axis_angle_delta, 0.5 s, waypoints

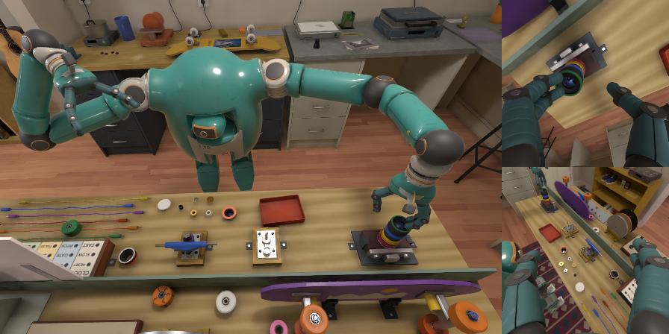R 278 -239 1214, 61 59 -53, 74 -67 10, 126, tips 0 -75 146, 12 74 147, -12 74 147. L 532 464 983, 4 1 -100, -66 -75 -3, 61, tips 0 40 145, 12 -39 147, -12 -38 146. Base. Camera 808 72 1543, -67 5 -74, 12 99 -4

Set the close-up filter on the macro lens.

right position: -0.1 0.0 0.0
left position: -6.9 -17.7 0.3; rotation: -0.35 -0.94 0.00 27.4; gripper: 7.4; thumb: 0.0 0.6 0.0; index: 0.0 -0.6 0.0; middle: 0.0 -0.6 0.0
